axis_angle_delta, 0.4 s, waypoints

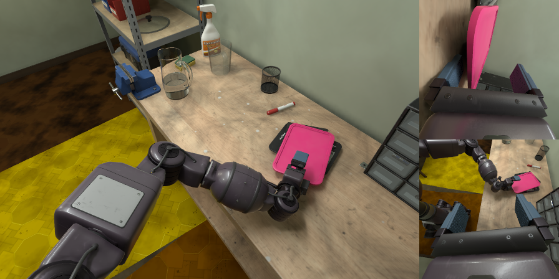R 609 -79 1296, -11 89 -45, 97 20 16, 94. L 777 303 939, 88 44 -17, 14 9 99, 94. Camera 306 33 1632, 33 58 -74, 82 -56 -7

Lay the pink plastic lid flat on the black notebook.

right position: 0.0 0.0 0.0; rotation: -0.47 0.76 0.45 0.2
left position: 0.3 0.1 -0.3; rotation: -0.15 0.99 -0.08 0.5; gripper: 9.4
